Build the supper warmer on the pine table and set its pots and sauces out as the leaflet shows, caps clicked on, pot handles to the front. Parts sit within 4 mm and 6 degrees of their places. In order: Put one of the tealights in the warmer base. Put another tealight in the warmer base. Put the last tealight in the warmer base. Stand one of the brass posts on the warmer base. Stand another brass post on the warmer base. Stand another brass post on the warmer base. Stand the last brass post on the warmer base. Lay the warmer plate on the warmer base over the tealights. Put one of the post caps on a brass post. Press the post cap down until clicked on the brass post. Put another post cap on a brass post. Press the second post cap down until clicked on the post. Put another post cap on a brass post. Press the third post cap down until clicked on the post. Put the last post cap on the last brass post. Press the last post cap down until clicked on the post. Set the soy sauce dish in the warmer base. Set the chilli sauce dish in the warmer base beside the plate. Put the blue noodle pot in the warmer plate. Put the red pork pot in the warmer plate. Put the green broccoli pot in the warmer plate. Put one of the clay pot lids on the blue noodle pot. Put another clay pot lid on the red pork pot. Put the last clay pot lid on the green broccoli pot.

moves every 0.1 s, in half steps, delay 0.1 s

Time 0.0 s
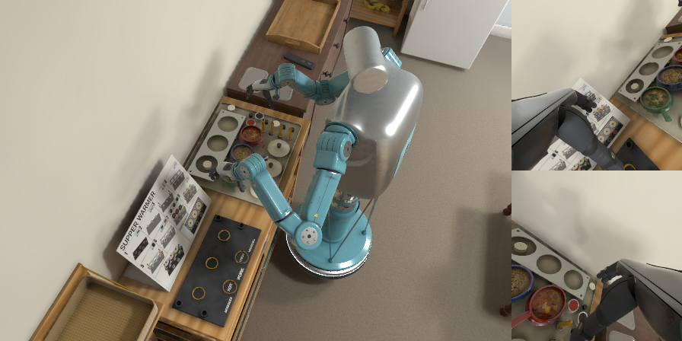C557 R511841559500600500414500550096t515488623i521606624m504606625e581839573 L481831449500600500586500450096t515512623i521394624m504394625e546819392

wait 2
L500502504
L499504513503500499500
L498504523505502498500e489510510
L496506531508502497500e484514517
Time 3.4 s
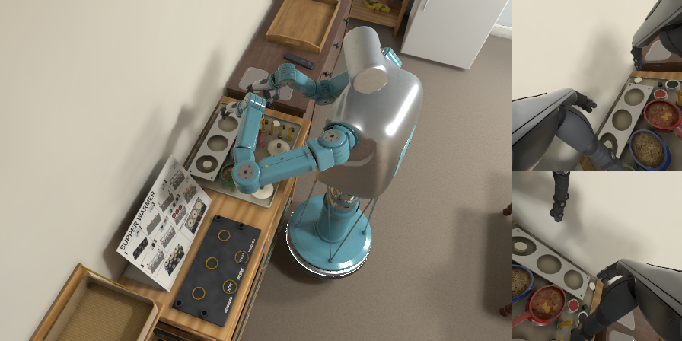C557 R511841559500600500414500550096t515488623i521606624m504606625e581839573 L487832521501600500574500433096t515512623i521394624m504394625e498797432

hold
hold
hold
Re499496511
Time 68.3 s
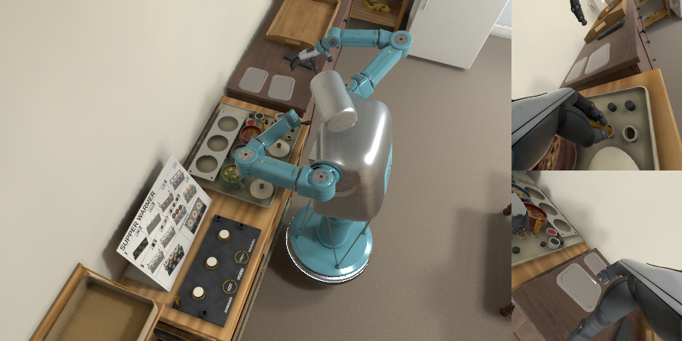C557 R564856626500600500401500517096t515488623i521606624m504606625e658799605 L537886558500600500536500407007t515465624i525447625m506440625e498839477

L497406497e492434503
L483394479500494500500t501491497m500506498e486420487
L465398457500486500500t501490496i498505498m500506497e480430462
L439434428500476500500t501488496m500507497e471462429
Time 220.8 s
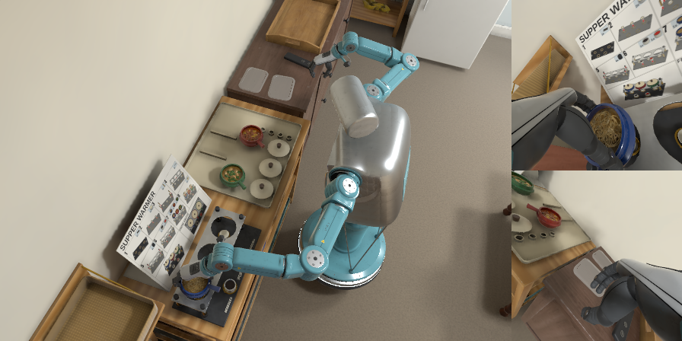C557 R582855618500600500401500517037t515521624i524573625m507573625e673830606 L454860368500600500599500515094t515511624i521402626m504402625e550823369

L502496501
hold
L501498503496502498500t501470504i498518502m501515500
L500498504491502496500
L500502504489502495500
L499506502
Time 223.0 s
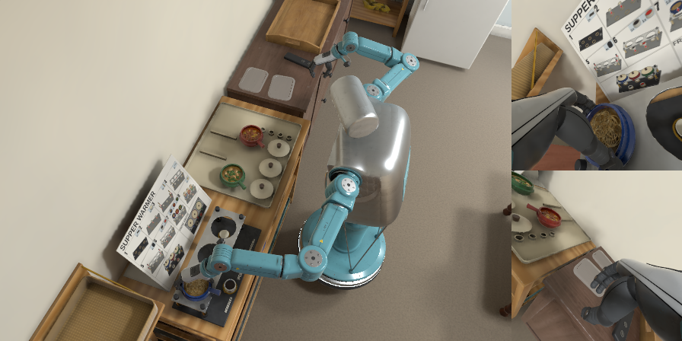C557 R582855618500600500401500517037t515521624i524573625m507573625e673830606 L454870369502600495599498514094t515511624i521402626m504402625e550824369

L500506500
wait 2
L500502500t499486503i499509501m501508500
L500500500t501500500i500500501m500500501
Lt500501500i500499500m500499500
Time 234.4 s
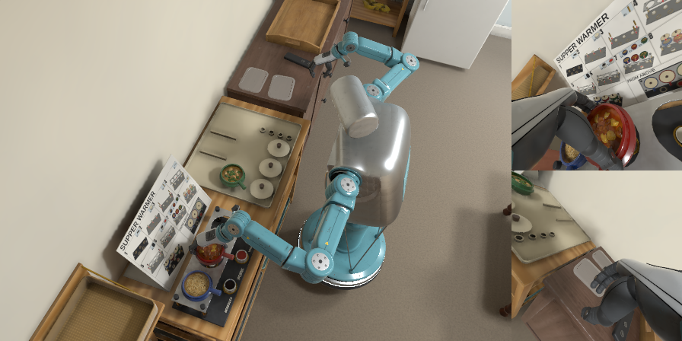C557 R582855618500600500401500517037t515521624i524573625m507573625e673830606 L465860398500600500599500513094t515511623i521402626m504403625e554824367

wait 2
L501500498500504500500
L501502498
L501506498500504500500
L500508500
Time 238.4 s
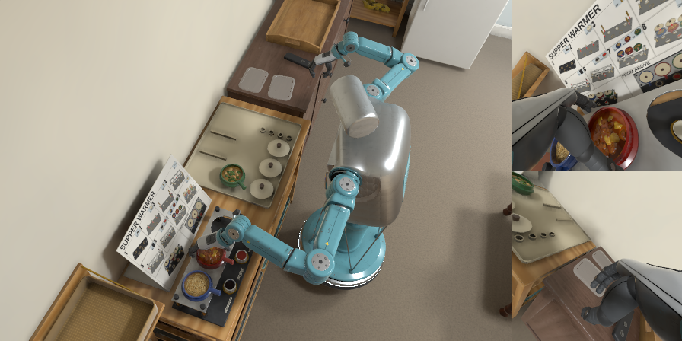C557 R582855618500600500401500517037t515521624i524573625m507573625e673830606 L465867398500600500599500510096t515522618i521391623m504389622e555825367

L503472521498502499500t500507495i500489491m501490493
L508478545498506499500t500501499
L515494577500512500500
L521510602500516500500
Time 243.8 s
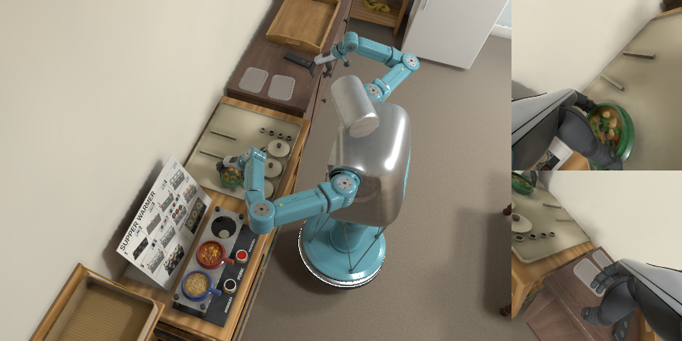C557 R582855618500600500401500517037t515521624i524573625m507573625e673829606 L483884494500600500591500459094t515508624i521398625m504400625e511826411

L500454496500500500500
L498434486500498500500
L495418467500490500500
L494416446500480500500
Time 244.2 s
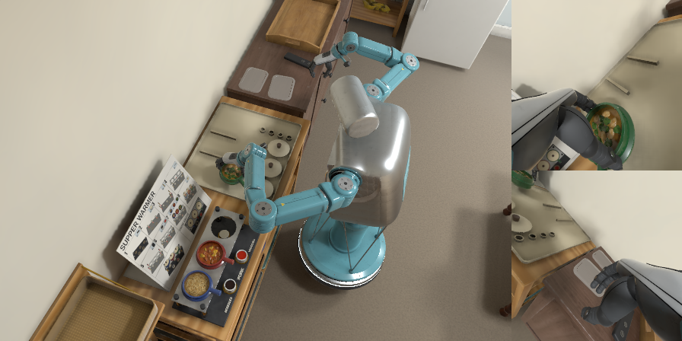C557 R582855618500600500401500517037t515521624i524573625m507573625e673830606 L483874492500600500592500460094t515507624i521398625m504400625e512821410

L491422423500476500500e530464445
L490434407500474500500e537470438
L490446398500474500500
L489456396500474500500
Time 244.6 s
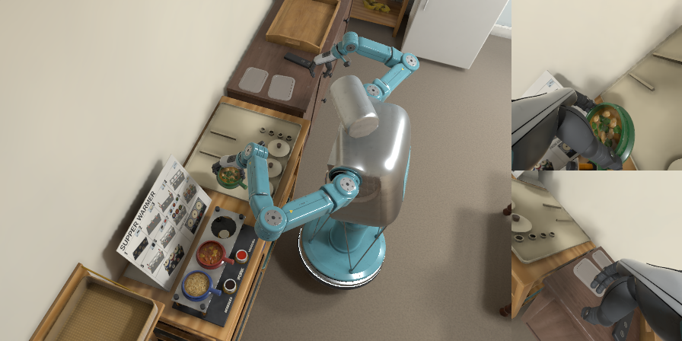C557 R582855618500600500401500517037t515521624i524573625m507573625e673829606 L481859476500600500597500476094t515507624i521398625m504400625e518815399

L488462393498474499500
L489466391498472499500
L489472389500472500500
L488478389500474500500
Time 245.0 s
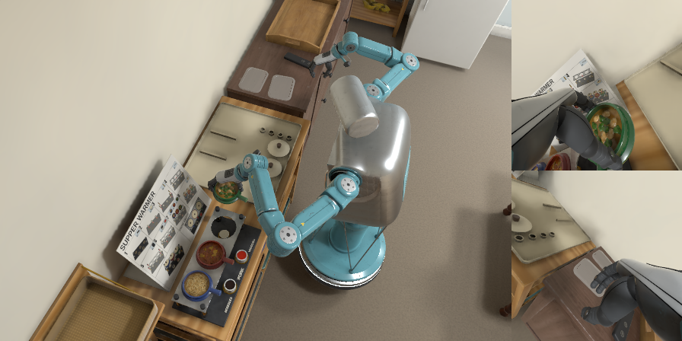C557 R582855618500600500401500517037t515521624i524573625m507573625e673829606 L479852453500600500600500495094t515507624i521398625m504400625e528815385

L489494391498474499500
L489510400498476499500
L492532426500484500500
L496546452
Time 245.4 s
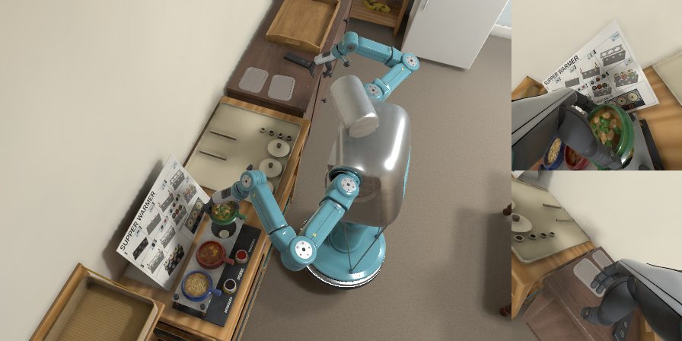C557 R582855618500600500401500517037t515521624i524573625m507573625e673829606 L477852432500600500599500513093t515506624i522399626m504399625e540819375

L498542477
L499530493t500470502m501514500
L500514500
L502504501
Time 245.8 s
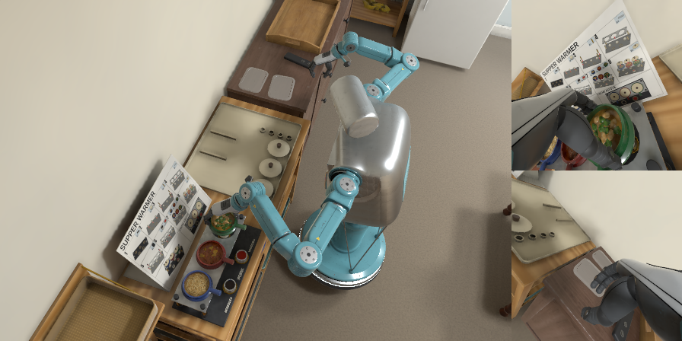C557 R582855618500600500401500517037t515521624i524573625m507573625e673829606 L476860427500600500599500514093t515507624i522399626m504399625e545822372

hold
hold
hold
L499498502498502499500
L497500503498504499500
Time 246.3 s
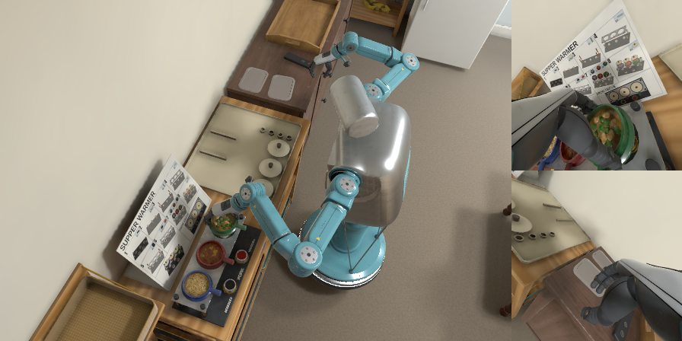C557 R582855618500600500401500517037t515521624i524573625m507573625e673829606 L477861427500600500599500514093t515507624i522399626m504399625e545822372

L497502503500504500500
L497506501
L500508500
L500508500
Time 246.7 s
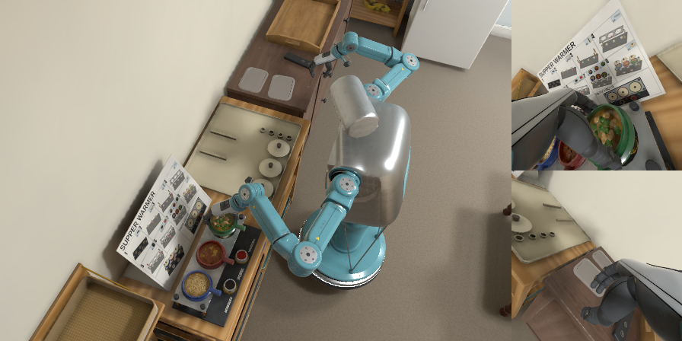C557 R582855618500600500401500517037t515521624i524573625m507573625e673829606 L476862428500600500599500512093t515507624i522399626m504399625e545822372

L500508500
L500508500
L502508501
L502508501
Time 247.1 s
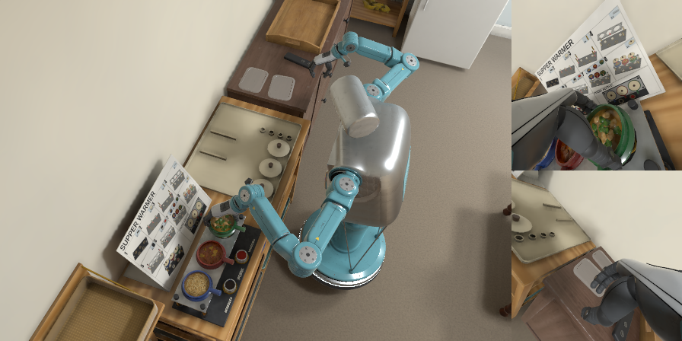C557 R582855618500600500401500517037t515521624i524573625m507573625e673829606 L476864428500600500599500512093t515507624i522399626m504399625e545823372

L500510500
L500510500i497518503m502514500
L500508500
L500508500
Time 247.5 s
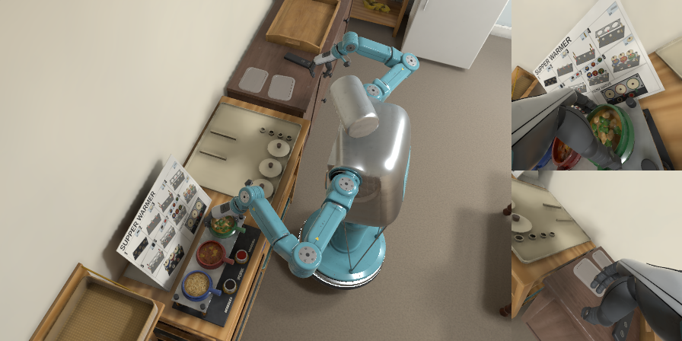C557 R582855618500600500401500517037t515521624i524573625m507573625e673829606 L476867428500600500599500512093t515507624i521399626m504399625e545823372

L500508500
L500510500
L500508500
L500508500
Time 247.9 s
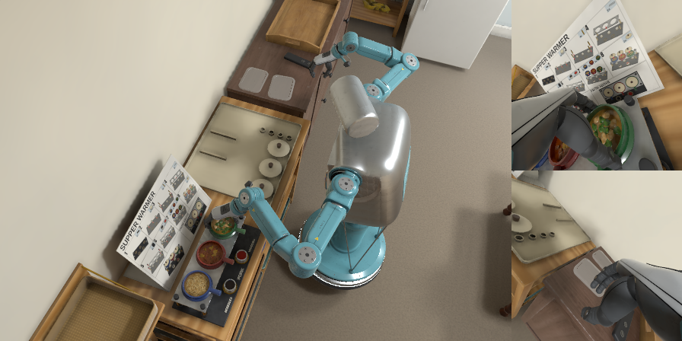C557 R582855618500600500401500517037t515521624i524573625m507573625e673829606 L476869428500600500599500512093t515507624i521399626m504400625e545823372

L500508500
L500510500
L500508500
L500498500500500500500
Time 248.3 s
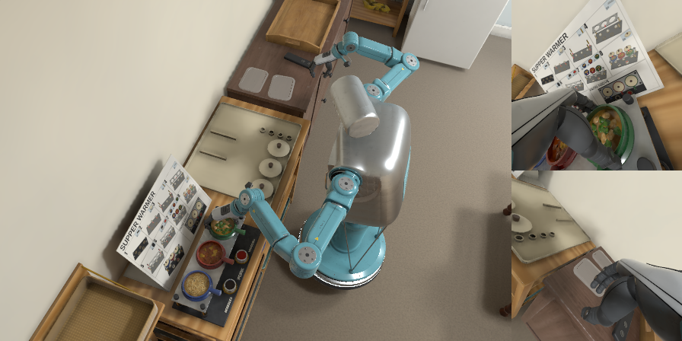C557 R582855618500600500401500517037t515521624i524573625m507573625e673829606 L476870428500600500599500512093t515507624i521399626m504400625e545824372

hold
hold
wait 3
L500498500t500474503i498514503m502512501
Lt500489502i499506502m501505501
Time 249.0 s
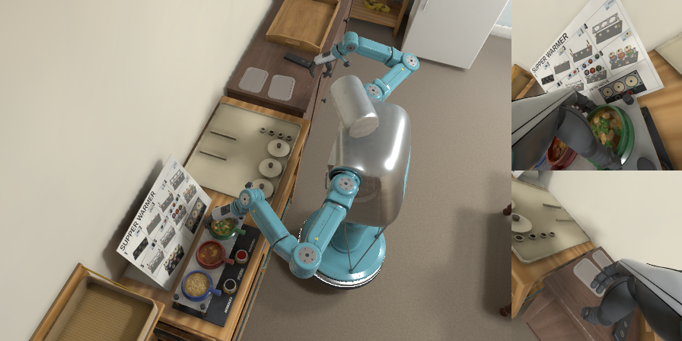C557 R582855618500600500401500517037t515521624i524573625m507573625e673829606 L476870428499600500599501512093t515507624i521399626m504400625e545824372

Lt500501500i500499500m500499500
L500496500
L500494500t500501500i500498500m500498500
L500490500t500501500i500498499m500498500
L502488501t500503499i500496498m500495500
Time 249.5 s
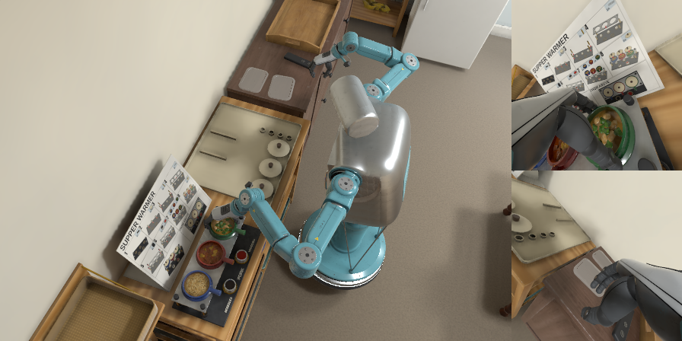C557 R582855618500600500401500517037t515521624i524573625m507573625e673829606 L476870428499600500599501512096t515510624i521398625m504398625e545824372

L502484501t500506497i500494497m500493498
L500476500i500495498
L500470500
L500472500
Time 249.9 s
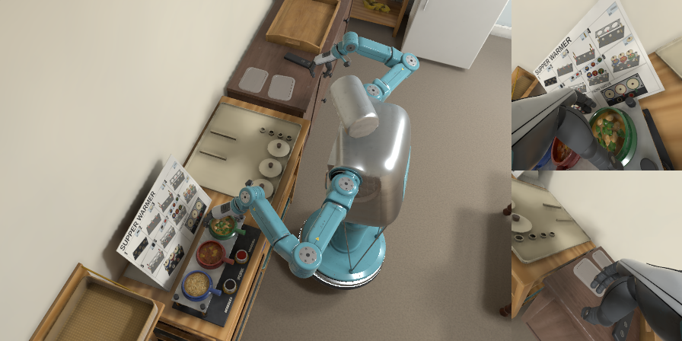C557 R582855618500600500401500517037t515521624i524573625m507573625e673829606 L476866428499600500599501512096t515514622i521392623m504392624e545823372

L500480500t501500500
L500490500
hold
hold
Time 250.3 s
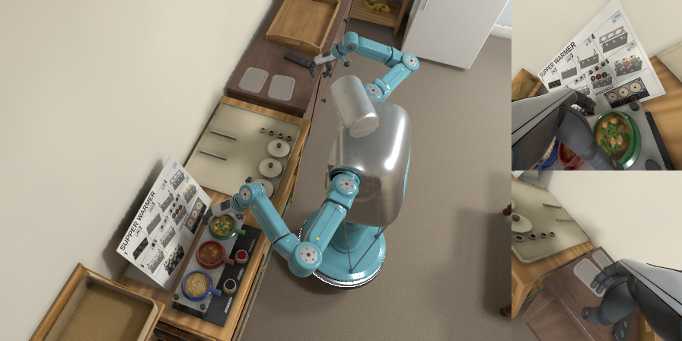C557 R582855618500600500401500517037t515521624i524573625m507573625e673829606 L476861428500600500599500512096t515515621i521391623m504391624e545822372

L502488505t500499501i500503501m500503501
L507480514500496500500t500494503i500508503m500508502
L522484534500490500500t500490503i500511503m500512502
L537496559498486499500t500489502i500509502m500510501
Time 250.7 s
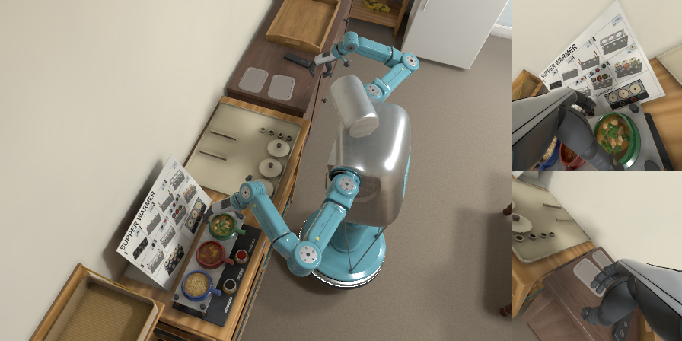C557 R582855618500600500401500517037t515521624i524573625m507573625e673829606 L477859429499600500599501513096t515514622i521394624m504393624e544822372

L551510581498482499500t500491501i500509500m500511500
L559522596500476500500t500493500i500511500m500511500e424486564
L564530605500474500500t500490500i500511500m500511500e412486585
L566528605500474500500t500494500i500505500m500505500e408486607
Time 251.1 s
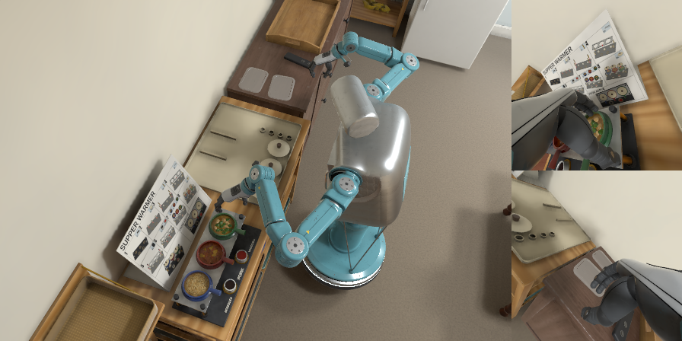C557 R582855618500600500401500517037t515521624i524573625m507573625e673829607 L486861444500600500597500526080t515502624i521407625m504408625e532820381

L570530605501474498500t500495500i500503500m500503500e415470622
L574530602501474498500t500499500i501500500e427452638
L574530598500474500500t500492500i500505500m500503499e445438653
L573534591500474500500t500498500i500501500m500501500e465432656
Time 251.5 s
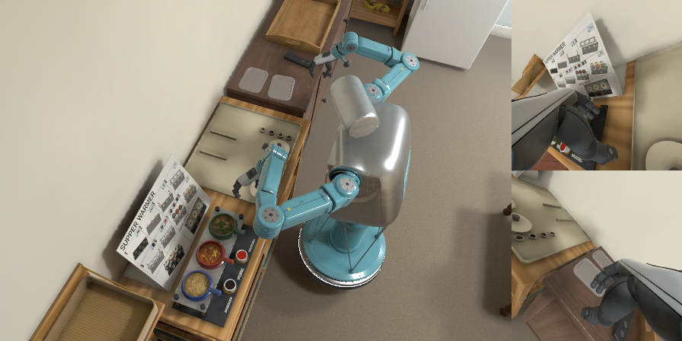C557 R582855618500600500401500517037t515521624i524573625m507573625e673829607 L500867466500600500590500543067t516495624i521413625m504414625e514814405

L560540574501478498500t500493500i500504500m500502500e485448638
L545544554501482498500t500501500i500499500m500499500e497468611
L525542531i500499500e501484569
L511532514i500498500m500499500e502492534
